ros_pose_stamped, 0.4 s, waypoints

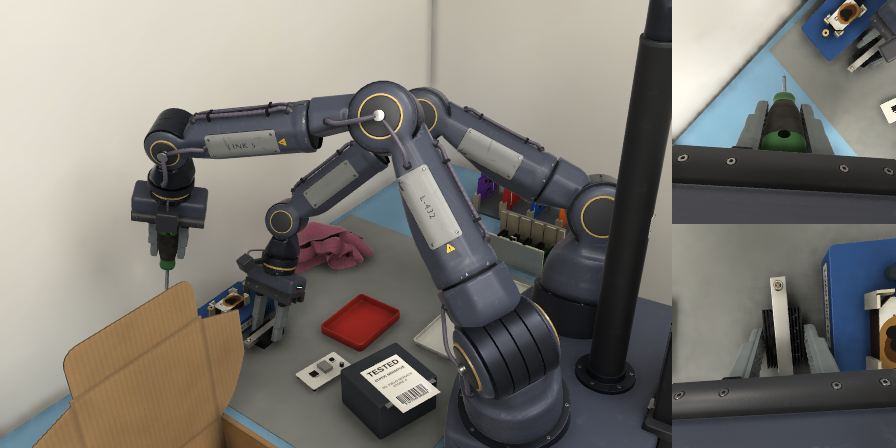R 575 90 18, 3 38 -93, 100 -8 0, 40. L 629 245 275, 29 -3 -96, -78 -58 -22, 32. Base. Camera -202 952 939, 49 -70 -52, -83 -55 -5
right_pose: {position: {x: 0.5746, y: 0.0899, z: 0.0184}, orientation: {x: -0.722, y: -0.665, z: -0.142, w: 0.130}}
right_gripper: {position: 0.0403}
left_pose: {position: {x: 0.6286, y: 0.2449, z: 0.2749}, orientation: {x: -0.879, y: 0.453, z: -0.138, w: 0.051}}
left_gripper: {position: 0.0318}
base: {forward: 0.0000, left: 0.0000, turn_left: 0.000}

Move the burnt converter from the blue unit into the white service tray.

right_pose: {position: {x: 0.5740, y: 0.0889, z: 0.0216}, orientation: {x: -0.723, y: -0.664, z: -0.138, w: 0.129}}
right_gripper: {position: 0.0472}
left_pose: {position: {x: 0.6286, y: 0.2448, z: 0.2754}, orientation: {x: -0.879, y: 0.453, z: -0.138, w: 0.051}}
left_gripper: {position: 0.0001}
base: {forward: -0.0004, left: -0.0006, turn_left: 0.001}
